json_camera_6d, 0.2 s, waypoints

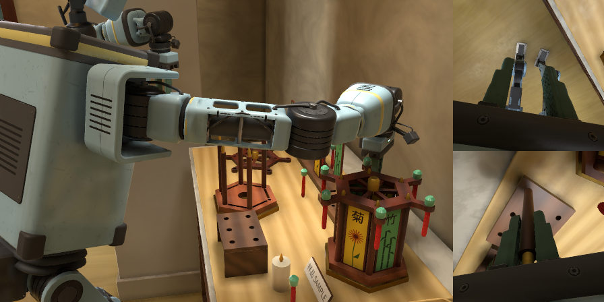R 389 67 1145, 3 92 39, -59 33 -74, 14. L -203 -200 1414, 2 92 39, 75 24 -61, 34. Base. Camera 683, -3 -92 -40
{"right": {"position": [0.389, 0.067, 1.145], "rotation": [0.806, 0.209, -0.553, -0.591, 0.330, -0.736], "gripper": 0.014}, "left": {"position": [-0.203, -0.200, 1.414], "rotation": [0.658, -0.311, 0.686, 0.753, 0.244, -0.612], "gripper": 0.034}, "base": [0.000, 0.000, 0.000]}

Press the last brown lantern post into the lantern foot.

{"right": {"position": [0.376, 0.034, 1.135], "rotation": [0.810, 0.207, -0.549, -0.586, 0.332, -0.739], "gripper": 0.000}, "left": {"position": [-0.203, -0.200, 1.414], "rotation": [0.658, -0.320, 0.682, 0.752, 0.244, -0.612], "gripper": 0.034}, "base": [0.000, 0.000, 0.000]}
